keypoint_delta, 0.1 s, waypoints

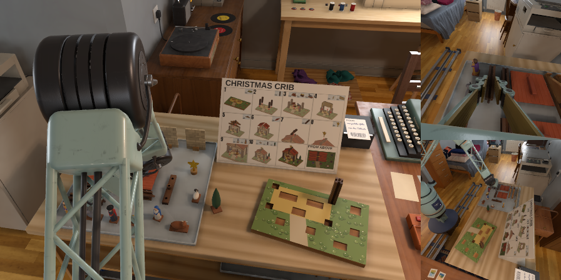R -400 850 683, -70 70 12, 16 0 99, 21. Base. Camera 888, -1 67 74, 100 2 0

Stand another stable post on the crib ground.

R499482500505502521499502480
